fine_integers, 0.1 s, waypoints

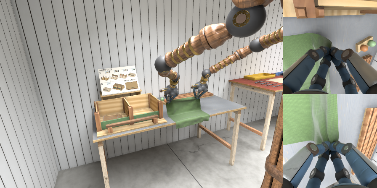R 873 -155 149, 42 -1 -91, 63 -72 30, 2, tips 0 -11 181, 8 1 179, 1 11 184, -10 -3 184. L 881 159 156, 42 0 -91, 65 70 30, 0, tips 0 11 182, 12 0 182, 0 -6 182, -14 3 175. Base. Camera -406 814 683, 92 -27 -30, -30 -95 -7
87314,-15502,14872,26975,10918,5945,199,0,-1052,18140,785,133,17905,112,1107,18416,-1030,-345,18373,88149,15906,15564,10613,25137,2316,0,0,1121,18185,1169,-29,18248,-36,-555,18189,-1436,282,17478,0,0,0

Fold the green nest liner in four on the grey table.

85161,-15707,13579,26968,10918,5920,0,0,2682,15306,-3659,14,14011,2,-4625,13906,4702,-23,13872,86009,15709,14752,10704,25056,2235,0,0,-2744,15303,-4002,21,13877,4,4571,14031,1961,23,14743,-14,-11,8
